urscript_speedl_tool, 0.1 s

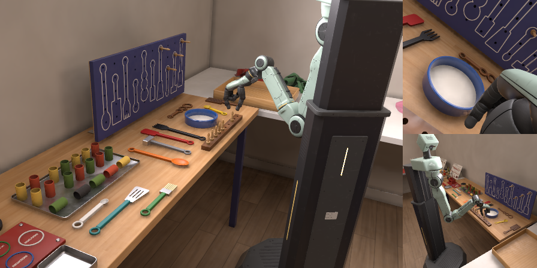R 191 645 1742, 0 100 0, -91 0 42, 13, tips 19 34 149, 20 79 150, 8 53 90, -13 48 80. Base. Camera 744, 2 42 91, 100 -5 0

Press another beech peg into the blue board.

speedl(in_tool([0.012, 0.008, 0.052, 0.00, 0.00, 0.00]), a=5)
rq_move(227)
set_thumb([0.000, 0.000, 0.000])
set_index([0.000, 0.000, 0.000])
set_middle([0.000, 0.000, 0.000])
set_ring([0.000, 0.000, 0.000])
set_base([0.000, 0.000, 0.00])
